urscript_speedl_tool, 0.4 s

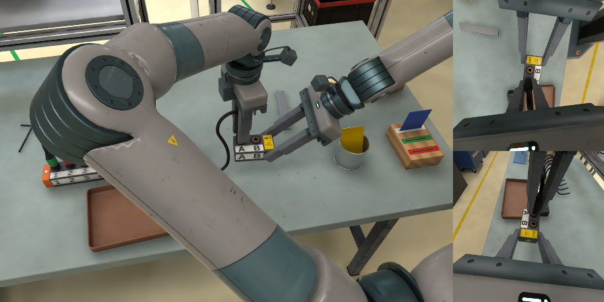R 91 689 549, -71 70 -5, -8 0 100, 50. L 27 647 553, -1 100 -1, 34 0 -94, 20. Camera 811, -1 79 61, 100 1 0

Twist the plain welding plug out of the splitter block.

speedl(in_tool([0.001, 0.000, 0.001, 0.00, 0.00, 0.00]), a=5) # right
rq_move(176) # right
speedl(in_tool([-0.003, 0.001, -0.024, 0.00, 0.00, 0.00]), a=5) # left
rq_move(254) # left
